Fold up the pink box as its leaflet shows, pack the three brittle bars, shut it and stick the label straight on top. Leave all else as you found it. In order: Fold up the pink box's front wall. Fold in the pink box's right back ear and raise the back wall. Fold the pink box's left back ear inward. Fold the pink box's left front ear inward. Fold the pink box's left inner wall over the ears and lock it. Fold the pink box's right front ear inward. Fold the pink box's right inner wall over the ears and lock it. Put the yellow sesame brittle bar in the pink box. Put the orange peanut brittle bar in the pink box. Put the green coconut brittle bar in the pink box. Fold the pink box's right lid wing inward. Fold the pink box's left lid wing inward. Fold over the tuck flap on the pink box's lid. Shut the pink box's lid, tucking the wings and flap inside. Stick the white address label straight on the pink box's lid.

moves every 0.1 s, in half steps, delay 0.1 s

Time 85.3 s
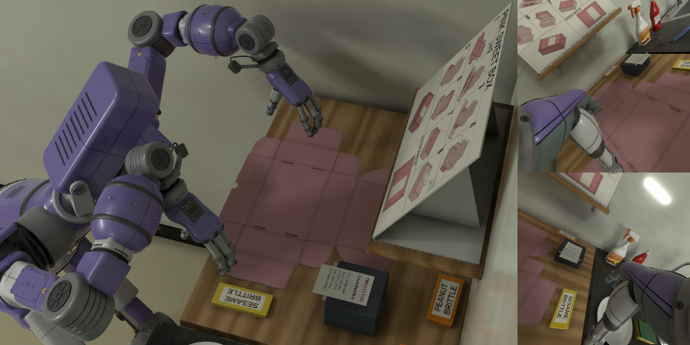C548 R464816489500600500580500441096t515488623i521606624m504606625r487607622e414789438 L507823586500600500420500559096t515512623i521394624m504394625r487393622e426796635

hold
R500496500 L500496500
R499484501e497486503 L499484501e503494506
R499470501e494470503 L499472501e506484508
R499458501e492458503 L499460501e506472508
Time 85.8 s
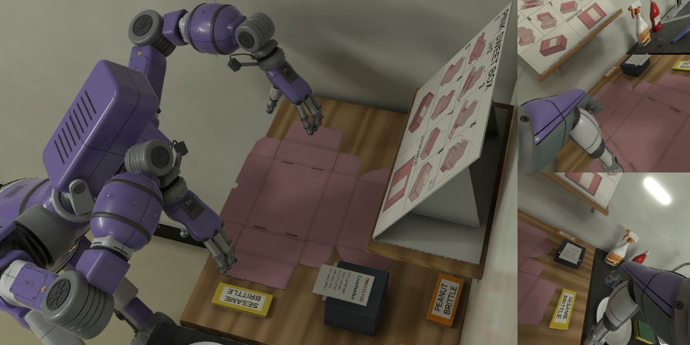C548 R464812490500600500580500441096t515488623i521606624m504606625r487607622e413786439 L507820587500600500420500559096t515512623i521394624m504394625r487393622e426795636

R500450500e490452505 L500450500500500500500e507466507
R500444500499500499500e489450506 L500442500e509462505
R500448500e490454505 L500448500e507464504
R500456500e493460505 L500458500e504466504
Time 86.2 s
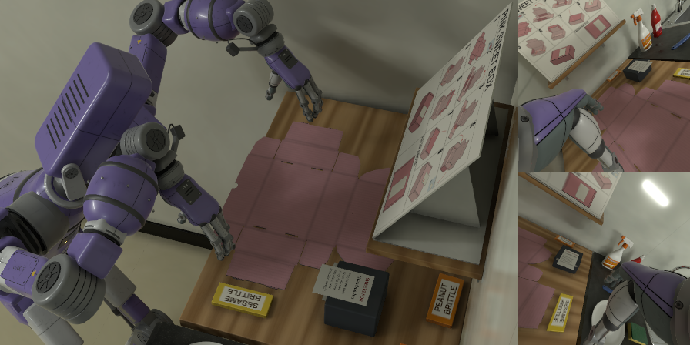C548 R464801490501600499580499441096t515488623i521606624m504606625r487607622e411775440 L506809587500600500419500559096t515512623i521394624m504394625r487393622e428787637

R500460500e493460502 L501460499e504466504
R500460500e493458502 L501458499e504466504
R500458500e493458502 L500458500e503464506
R500458500e493458502 L500458500e502464504
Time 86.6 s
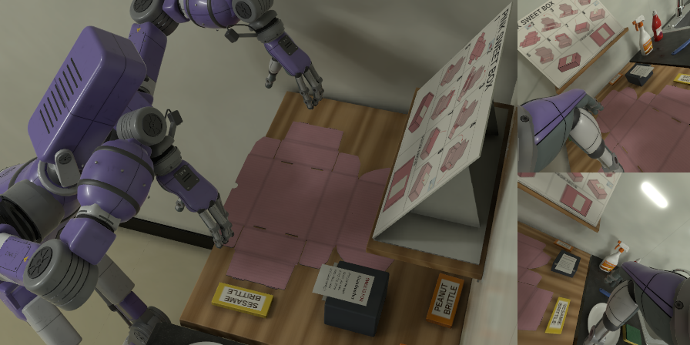C548 R464792490501600499581499441096t515488623i521606624m504606625r487607622e410767441 L507800587500600500420500559096t515512623i521394624m504394625r487393622e429780637

R501458499e493458502 L500458500e503464503
R501458499e493460502 L500458500e504466504
R500458500e493458502 L500458500e504464504
R500464500e493460502 L501464499e503464506
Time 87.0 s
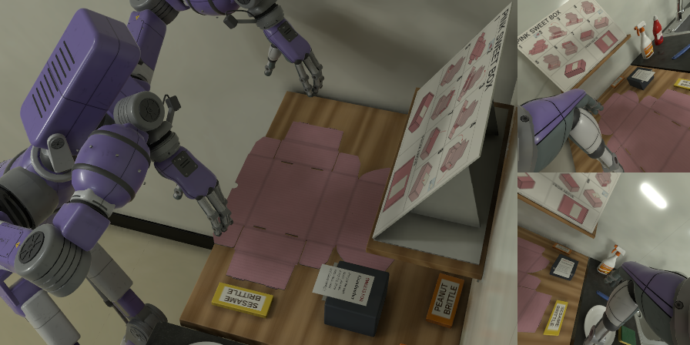C548 R464784489501600499581499441096t515488623i521606624m504606625r487607622e409760441 L506792587500600500420500559096t515512623i521394624m504394625r487393622e430774638

R501476499501500501500e494468497 L501476499e502468504
hold
R501500499 L501498499
hold
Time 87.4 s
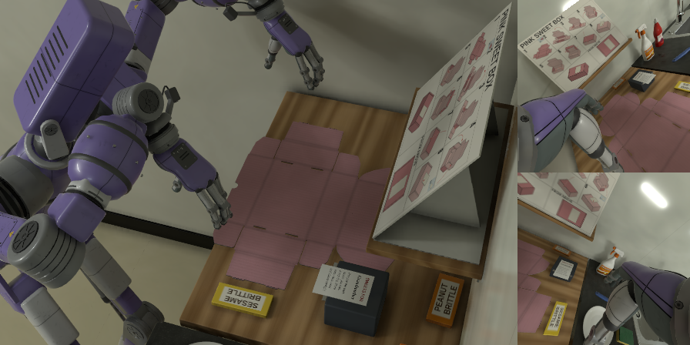C548 R464781489500600500581500441096t515488623i521606624m504606625r487607622e408754441 L507788586500600500420500559096t515512623i521394624m504394625r487393622e430768639

hold
hold
hold
L501498499
L503500491503504500500
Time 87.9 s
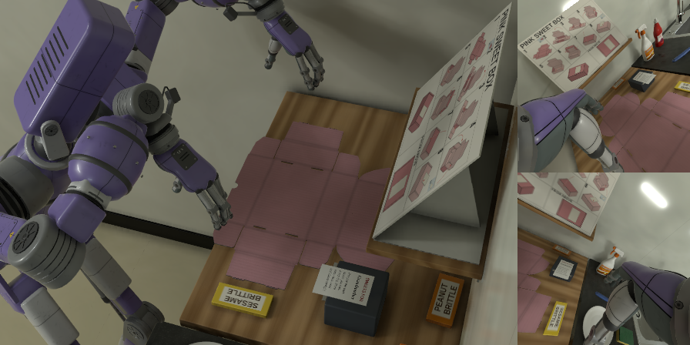C548 R464780489500600500581500441096t515488623i521606624m504606625r487607622e408754441 L507788586500600500420500559096t515512623i521394624m504394625r487393622e431768639

L505500483506510500500
L507502471508516497500e527494492
L511504461511522497500e532492489
L512508451513526495500e543492483
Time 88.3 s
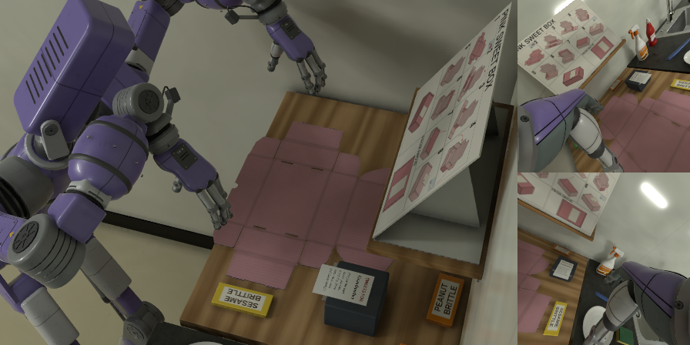C548 R464780489500600500581500441096t515488623i521606624m504606625r487607622e408754441 L508788582502600504425498566096t515512623i521394624m504394625r487393622e434767638

L513512444511530497500e553502481
L513516436511534497500e559504478
L513522433511538497500e561510475
R500500500 L510526430510540495500e563520474
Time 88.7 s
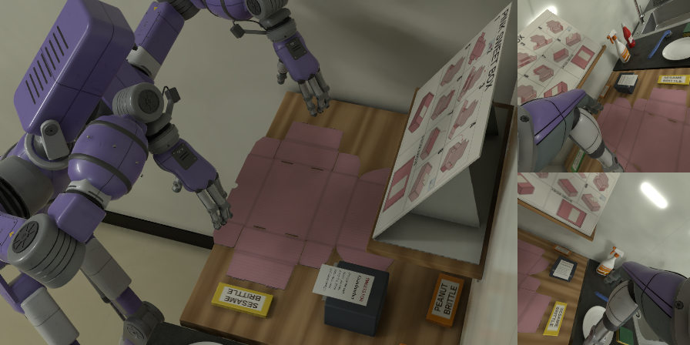C548 R464780489500600500581500441096t515488623i521606624m504606625r487607622e408754441 L511791570506599513442493581096t515512623i521394624m504394625r487393622e445767634

L507532433506540497500
L506538435503540497500
L505542442499536499500e553554478
L504546452496534499500e547562478
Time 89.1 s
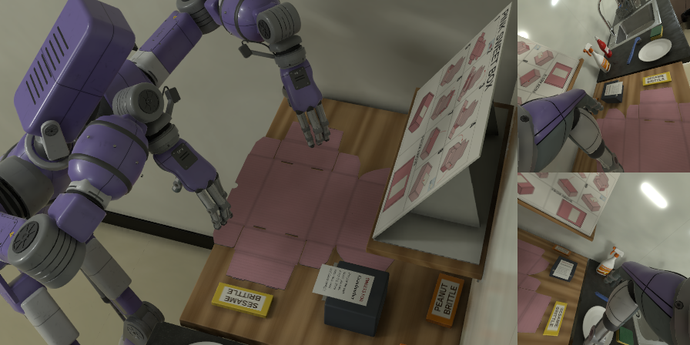C548 R464780489500600500581500441096t515488623i521606624m504606625r487607622e408754441 L513800555512598514470490595096t515512623i521394624m504394625r487393622e461775627

L504548463493532499500e535568483
L503550476490528499500
L504550490487520499500e513582495
L504550501487516499500e500580500
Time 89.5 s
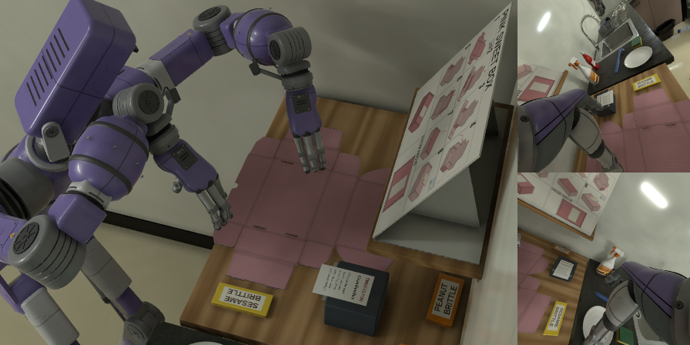C548 R464780489500600500581500441096t515488623i521606624m504606625r487607622e408754441 L514810549515599504490497599096t515512623i521394624m504394625r487393622e466790624

L505554515490512499500e487576505
L504552528492506500500e479570508
L504546537493502499500e474556511
L503546544496500499500e467550515
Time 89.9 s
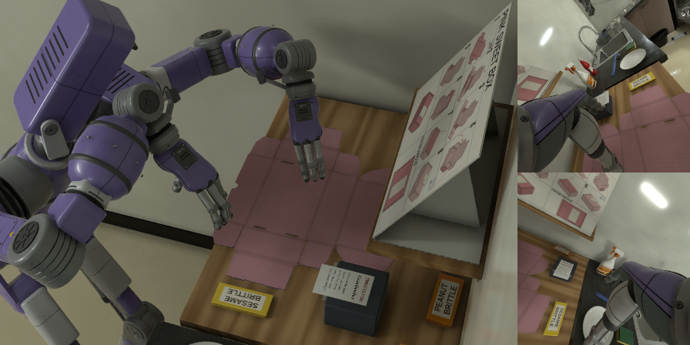C548 R464780489500600500581500441096t515488623i521606624m504606625r487607622e408754441 L515821554516599497495504600096t515512623i521394624m504394625r487393622e462806626

L502540548497496497500e464540516
L500538550e461538516
L499530545500496500500e467528513
L497524541501494499500e469518512
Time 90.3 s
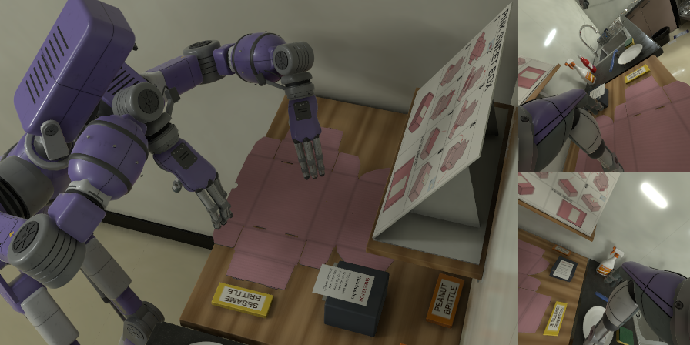C548 R464780489500600500581500441096t515488623i521606624m504606625r487607622e408754441 L515829564517598495493506600096t515512623i521394624m504394625r487393622e454813629

L497518533e476510511
L498512523501496499500e485504508
L499508513e492504503
L500504506
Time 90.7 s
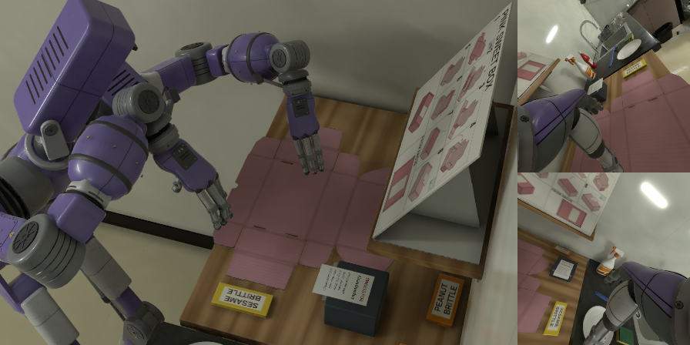C548 R464780489500600500581500441096t515488623i521606624m504606625r487607622e408754441 L514831569518598496490506599096t515512623i521394624m504394625r487393622e451815630

hold
hold
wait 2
R500506506504500501500
R499512513511502502500e500504497
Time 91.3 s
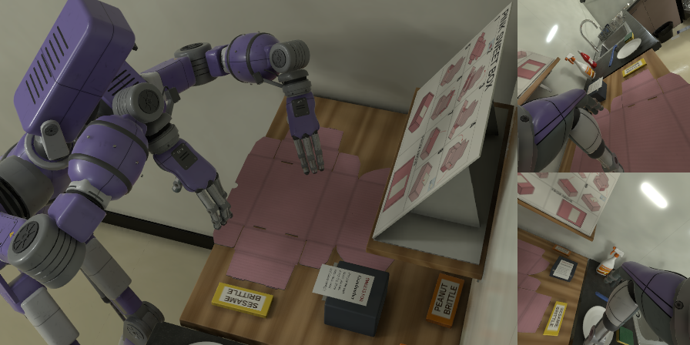C548 R464781490500600501581501441096t515488623i521606624m504606625r487607622e408754441 L514832569518598496490506599096t515512623i521394624m504394625r487393622e450815630

R498520520519502504500e497504494
R495528528524504506500e497506492
R493536537533506509500e498510490
R489538544539508511500e498514487
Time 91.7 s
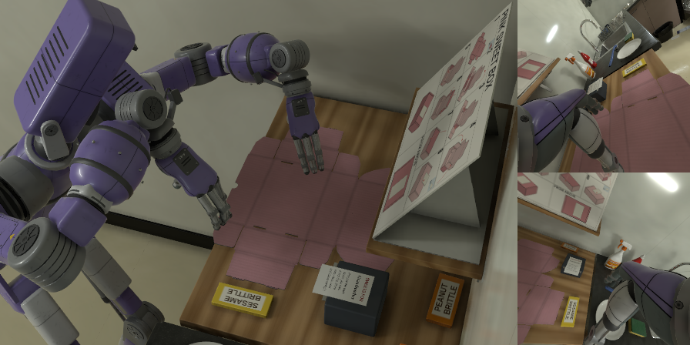C548 R463786496496598518578514440096t515488623i521606624m504606625r487607622e408755440 L515832569518598496490506599096t515512623i521394624m504394625r487393622e450815630

R484542553547512517500e499520486
R478542562555518521500e498520485
R474538569560524526500e498522485
R469530575566532534500e495522482
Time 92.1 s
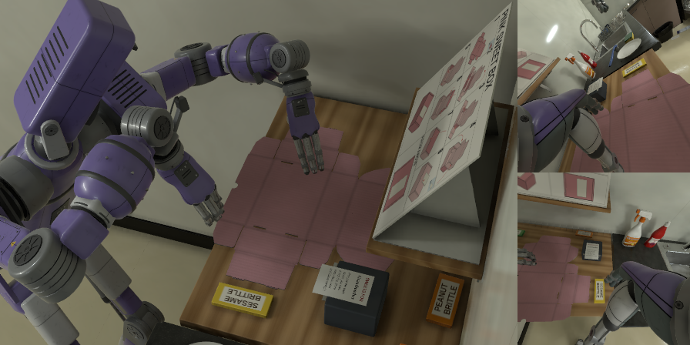C548 R458794511487583554566548442096t515488623i521606624m504606625r487607622e407759437 L515832569518598496490506599096t515512623i521394624m504394625r487393622e450815630

R466520575572538543500e494526480
R468510576574546552500e493530478
R473498573577556564500e495534479
R481486567579564576500e489530476
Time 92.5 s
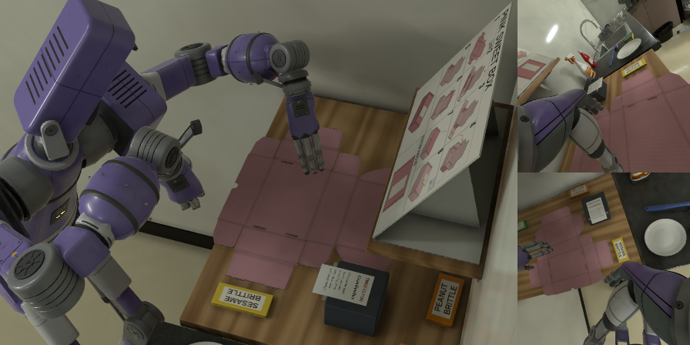C548 R452796526488545588531586460096t515488623i521606624m504606625r487607622e407764434 L514832569518598496490506599096t515512623i521394624m504394625r487393622e450816630

R495478553577568585500e489536476
R510472539574574596500e488538475
R528474526572576602500e489530482
R543480518565576601500
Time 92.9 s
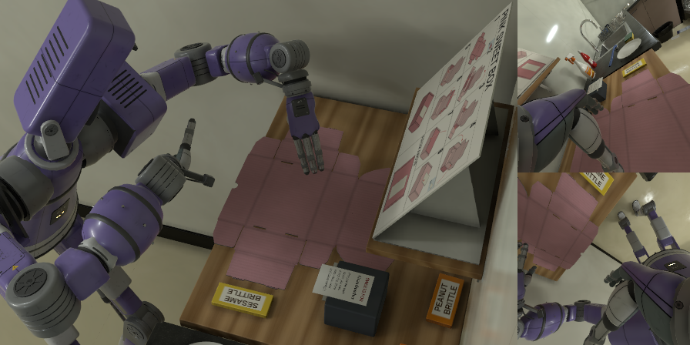C548 R455788537534492594455586523096t515488623i521606624m504606625r487607622e404771429 L515832569518598496490506599096t515512623i521394624m504394625r487393622e450816630

R551486512556572596500
R553494508553570593500
R554506498553568590500
R553520487552568589500
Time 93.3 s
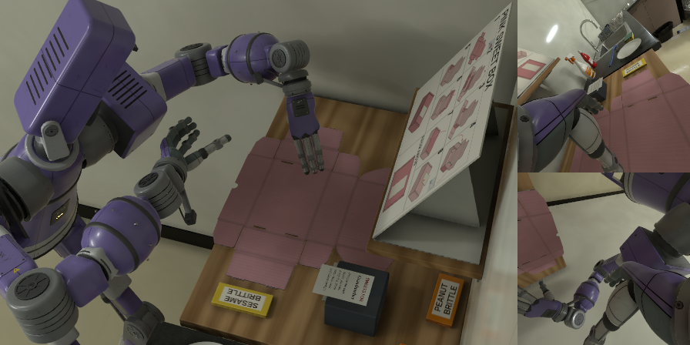C548 R468787538579501561441527576096t515488623i521606624m504606625r487607622e404772428 L515832569518598496490506599096t515512623i521394624m504394625r487393622e450816630

R550534475552570589500
R547546464553572587500e504496504
R541558453554574586500e504496504
R530566444554576580500e505492507
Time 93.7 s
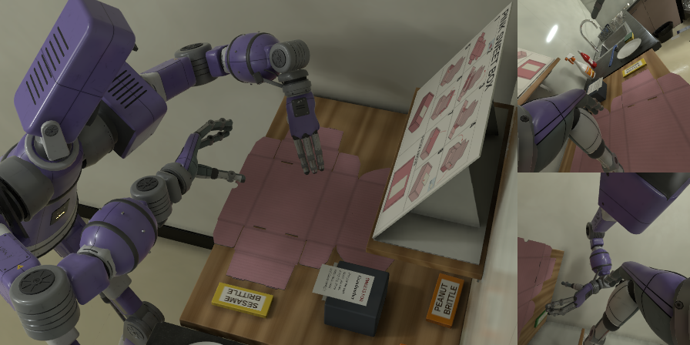C548 R478798529588541523490468594096t515488623i521606624m504606625r487607622e405772430 L515832569518598496490506599096t515512623i521394624m504394625r487393622e450816630

R519572436551576572500e505490510
R512574432548578563500e506492508
R503568432542578552500e510492512
R496564431537578542500e513492515
